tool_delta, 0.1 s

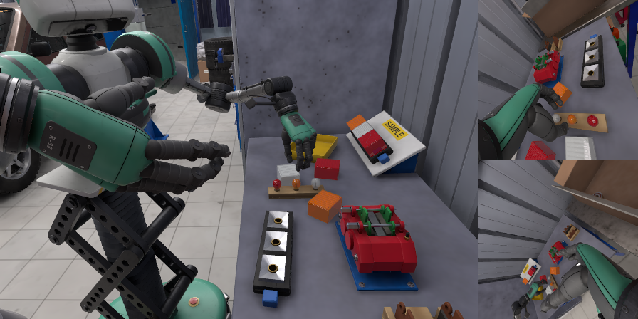R -72 105 315, 47 14 87, 66 60 -45, 96, tips 15 -12 123, 21 106 124, 4 106 125, -13 107 122, -28 104 102. L 128 404 755, 0 100 1, -44 0 90, 36, tips 15 -21 124, 24 -72 125, 6 -72 125, -10 -40 66, -21 -39 59. Base. Camera 513, -3 45 89, 100 8 0

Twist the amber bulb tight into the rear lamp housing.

R500500500t500500500i500500500r500500500 L500501522500500500499t500500500i500500500m500500500r500500500l500500500 B500500500
